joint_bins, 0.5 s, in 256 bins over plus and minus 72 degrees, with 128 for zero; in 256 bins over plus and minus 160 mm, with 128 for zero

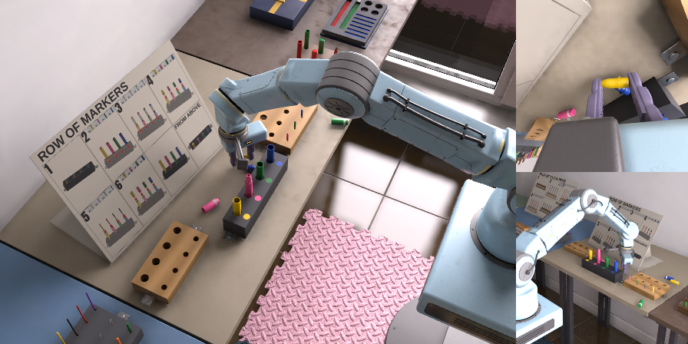R joints -10 65 -16 70 6 59 10, 693 31 24, -5 4 -100, -61 -79 0, 34. Torso joints 519. Base. Camera 219 863 1207, 27 -55 -79, -89 -45 0

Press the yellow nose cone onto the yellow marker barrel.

128 134 136 110 111 140 96 0 128 128 128 128
